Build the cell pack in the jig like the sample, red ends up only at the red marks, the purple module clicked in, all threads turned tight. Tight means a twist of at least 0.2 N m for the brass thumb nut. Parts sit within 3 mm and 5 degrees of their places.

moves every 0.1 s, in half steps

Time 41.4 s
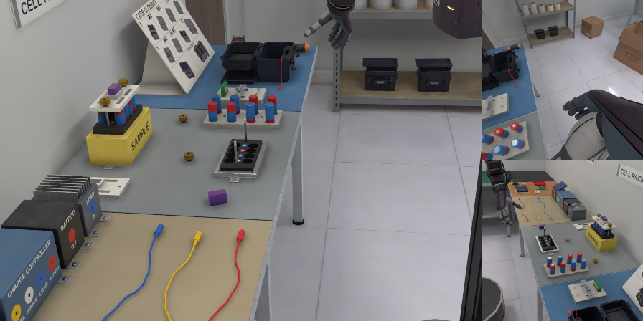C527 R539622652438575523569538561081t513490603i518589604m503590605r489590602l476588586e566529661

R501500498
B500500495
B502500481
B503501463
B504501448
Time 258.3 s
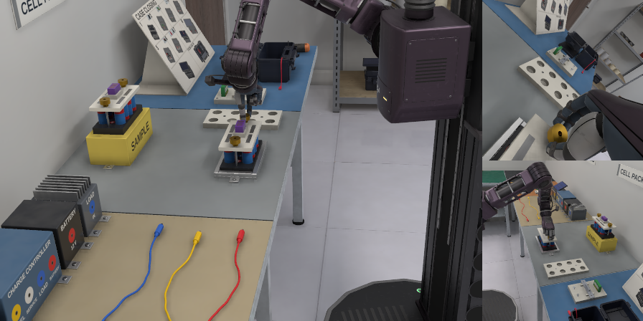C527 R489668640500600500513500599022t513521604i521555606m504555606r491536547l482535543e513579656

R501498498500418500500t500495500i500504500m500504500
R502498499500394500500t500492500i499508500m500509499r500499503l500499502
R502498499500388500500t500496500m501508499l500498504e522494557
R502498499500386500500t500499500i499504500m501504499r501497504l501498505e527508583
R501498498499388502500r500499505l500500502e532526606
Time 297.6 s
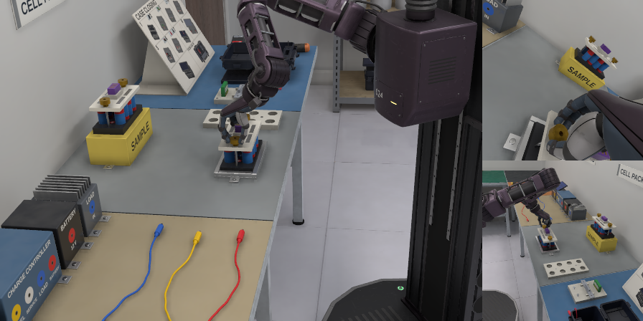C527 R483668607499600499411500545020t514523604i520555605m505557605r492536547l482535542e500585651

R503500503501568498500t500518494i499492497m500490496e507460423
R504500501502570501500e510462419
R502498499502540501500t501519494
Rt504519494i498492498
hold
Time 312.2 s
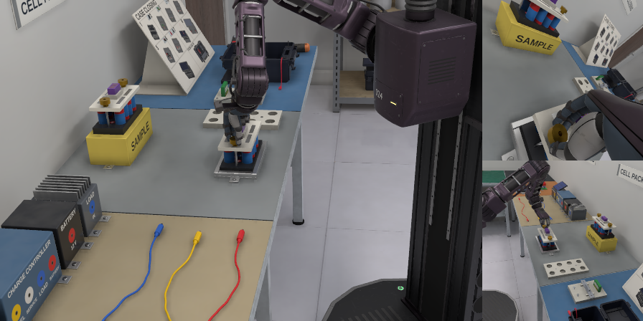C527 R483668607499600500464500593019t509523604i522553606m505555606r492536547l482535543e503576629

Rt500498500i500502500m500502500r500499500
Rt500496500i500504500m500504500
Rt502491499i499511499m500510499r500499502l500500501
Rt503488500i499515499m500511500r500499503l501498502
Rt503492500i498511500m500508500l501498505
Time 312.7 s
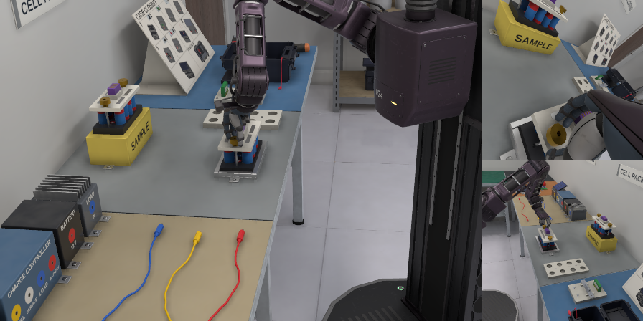C527 R483668607499600500464500593041t511512604i521566605m505566605r492534549l482534544e503576630

Rt502497500i499504500r500499505l500499503
Rl500500502
Rl500500501
R502486499r500500503l501499502
R502464499r500500502e518472503
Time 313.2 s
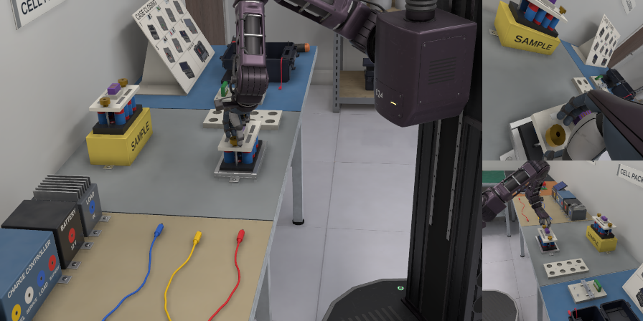C527 R483667607500600500464500593044t512511604i520567605m505567606r492533554l482532548e503576630

R502446499501496502500e527458506
R504444499500490508500l500500501e531454509
R504448499500480515500
R504452499499474518500l500501501
R504454499499470523500
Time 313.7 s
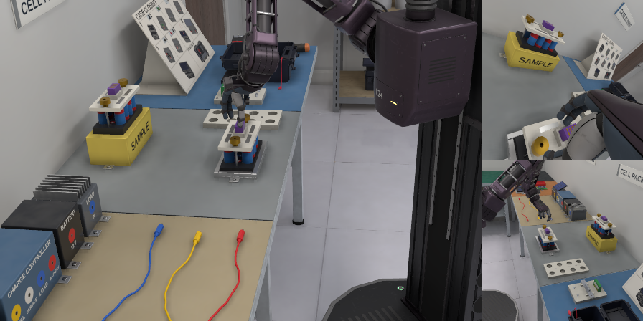C527 R483654607490599498452497587044t512511604i520567605m505567606r492534555l482532550e510566633

R504456499499468523500
R507456498499466525500
R504456499497466524500
R504458499497468522500
R504460501498472520500
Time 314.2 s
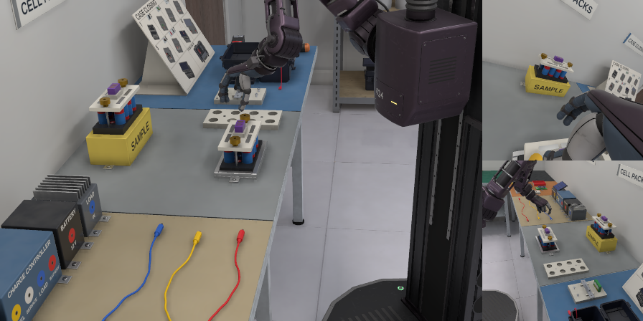C527 R484644607472596491431486571044t512511604i520567605m505567606r492534555l482533550e518558639

R504470499499478516500
R502482499
hold
hold
hold
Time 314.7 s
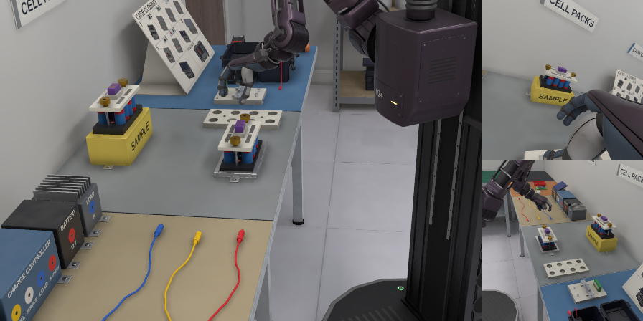C527 R484641607467594488427483566044t512511604i520567605m505567606r492534555l482533550e521556642

hold
R502500499
hold
hold
hold
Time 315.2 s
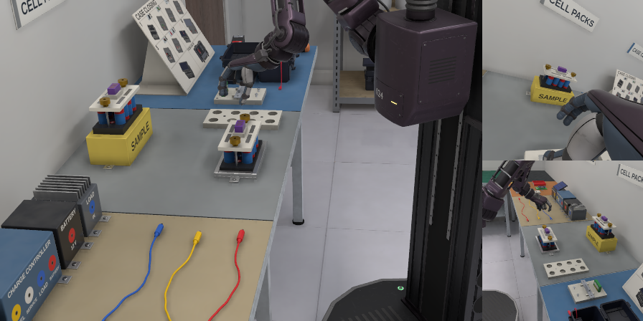C527 R484641607467594489427483566044t512511604i520567605m505567606r492534555l482533550e521556642

done
